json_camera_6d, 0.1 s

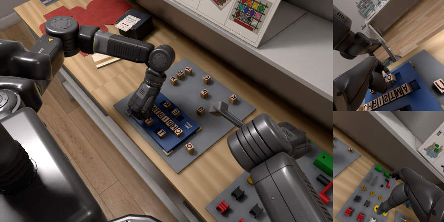R 228 99 627, 11 60 79, 77 -55 32, 96, tips 15 -12 123, 21 106 124, 4 106 125, -13 107 122, -28 104 102. L -76 12 986, 12 59 80, 75 -58 32, 6, tips 16 -32 124, 16 -62 126, 7 -45 64, -10 -42 57, -22 -42 52. Base. Camera 1612, -11 -60 -79
{"right": {"position": [0.228, 0.099, 0.627], "rotation": [-0.628, -0.575, 0.524, 0.771, -0.552, 0.318], "gripper": 0.096, "thumb": [0.015, -0.012, 0.123], "index": [0.021, 0.106, 0.124], "middle": [0.004, 0.106, 0.125], "ring": [-0.013, 0.107, 0.122], "little": [-0.028, 0.104, 0.102]}, "left": {"position": [-0.076, 0.012, 0.986], "rotation": [-0.652, -0.556, 0.515, 0.748, -0.581, 0.320], "gripper": 0.006, "thumb": [0.016, -0.032, 0.124], "index": [0.016, -0.062, 0.126], "middle": [0.007, -0.045, 0.064], "ring": [-0.010, -0.042, 0.057], "little": [-0.022, -0.042, 0.052]}, "base": [0.000, 0.000, 0.000]}

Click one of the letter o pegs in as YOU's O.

{"right": {"position": [0.228, 0.099, 0.627], "rotation": [-0.628, -0.576, 0.523, 0.771, -0.552, 0.318], "gripper": 0.096, "thumb": [0.015, -0.012, 0.123], "index": [0.021, 0.106, 0.124], "middle": [0.004, 0.106, 0.125], "ring": [-0.013, 0.107, 0.122], "little": [-0.028, 0.104, 0.102]}, "left": {"position": [-0.076, 0.013, 0.987], "rotation": [-0.653, -0.556, 0.515, 0.748, -0.581, 0.320], "gripper": 0.000, "thumb": [0.020, -0.066, 0.107], "index": [0.022, -0.026, 0.107], "middle": [0.007, -0.044, 0.065], "ring": [-0.010, -0.042, 0.058], "little": [-0.021, -0.041, 0.051]}, "base": [0.000, 0.000, 0.000]}
